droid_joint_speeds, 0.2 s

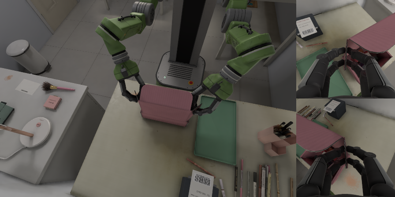R joints 2 25 45 49 61 -105 93, 730 -102 178, 48 45 -75, 59 -80 -10, 0, tips 18 -6 147, 18 8 145, -18 9 146, -18 -5 146. L joints 3 16 57 45 58 -103 94, 719 128 178, 52 -40 -75, -53 -85 8, 0, tips 18 8 147, 18 -6 146, -18 -8 146, -18 6 146. Torso joints 594. Base. Camera 962 62 691, -41 -21 -89, -31 95 -8

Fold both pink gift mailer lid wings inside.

[-0.09, -0.30, 0.19, 0.18, -0.26, 0.23, 0.67, 1.00, 0.000, 0.000, 0.000, 0.000, 0.000, 0.000, 0.000, 0.000, 0.000, 0.000, 0.000, 0.000, -0.10, -0.27, 0.19, 0.13, -0.25, 0.20, 0.69, 1.00, 0.000, 0.000, 0.000, 0.000, 0.000, 0.000, 0.000, 0.000, 0.000, 0.000, 0.000, 0.000, 0.000, 0.000, 0.000, 0.00]
